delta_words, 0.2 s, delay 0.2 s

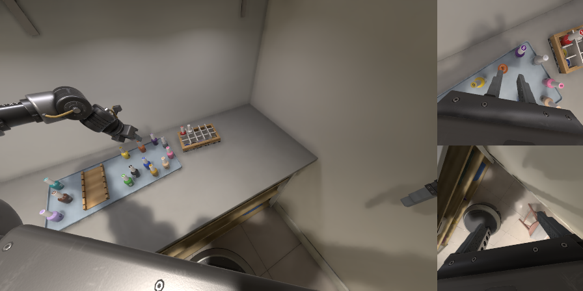R 565 389 140, 0 100 0, 98 0 -18, 110. L -396 493 493, 8 90 43, 98 0 -18, 30. Base. Head 10 48. Camera 617, 0 74 67, 100 0 0

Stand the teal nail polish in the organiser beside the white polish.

R up 1 L left 92 down 5 near 57 ccw 9 B500500500 E500500
